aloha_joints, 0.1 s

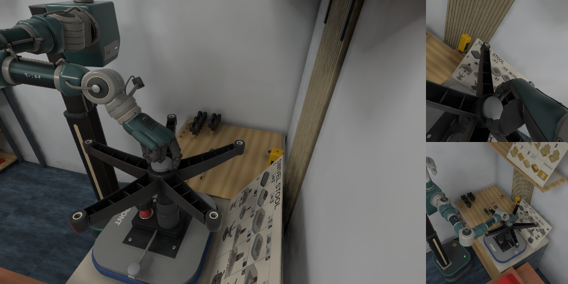R joints 76 102 -86 107 75 -45 23, 435 -503 1045, 0 -1 -100, 98 -19 0, 47, tips 15 15 124, 24 77 125, 6 76 125, -10 43 56, -22 41 51. Torso joints 782. Base. Camera 592 -955 1429, -5 82 -57, 100 7 2
[1.328, 1.775, -1.495, 1.871, 1.314, -0.790, 0.407, 0.48, 0.015, 0.015, 0.124, 0.024, 0.077, 0.125, 0.006, 0.076, 0.125, -0.010, 0.043, 0.056, -0.022, 0.041, 0.051, 0.782, 0.000, 0.000, 0.000]

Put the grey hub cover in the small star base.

[1.325, 1.774, -1.498, 1.869, 1.313, -0.783, 0.406, 0.33, 0.016, 0.039, 0.120, 0.023, 0.064, 0.123, 0.006, 0.064, 0.122, -0.011, 0.043, 0.056, -0.021, 0.041, 0.051, 0.782, 0.000, 0.000, 0.000]
